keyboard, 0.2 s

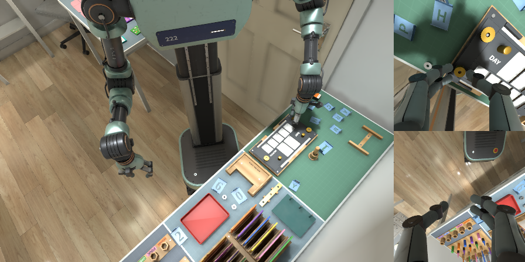R -298 866 324, 0 100 0, 99 0 12, 41, tips 0 -30 145, 12 28 147, -12 28 147. L 353 1018 626, -1 100 0, -29 0 -96, 24, tips 0 21 145, 12 -20 147, -12 -20 146. Base. Camera 1069, -8 87 49, 100 10 0

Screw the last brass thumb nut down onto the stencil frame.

L> d1 f3 l1 x6 thumb 0 -5 0 index 0 4 0 middle 0 4 0
